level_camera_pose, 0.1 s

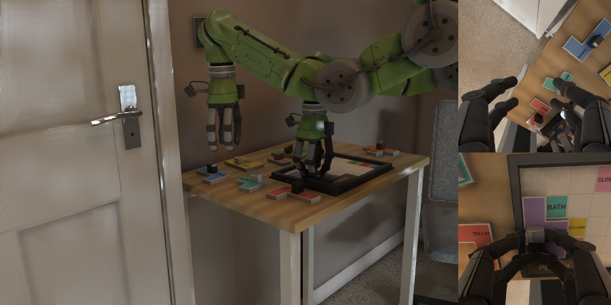R 200 327 977, 0 100 0, 75 0 66, 21, tips 18 -17 146, 18 20 147, -18 5 142, -18 -6 142. L -18 225 923, 0 100 0, 24 0 97, 51, tips 18 34 147, 18 -33 146, -18 -33 146, -18 33 146. Base. Camera 1162, -1 26 97, 100 5 0
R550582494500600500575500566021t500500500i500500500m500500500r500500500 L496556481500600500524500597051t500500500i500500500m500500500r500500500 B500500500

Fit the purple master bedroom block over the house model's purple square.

R550582494500600500575500566023t500499499i500502500m500502499r500500499
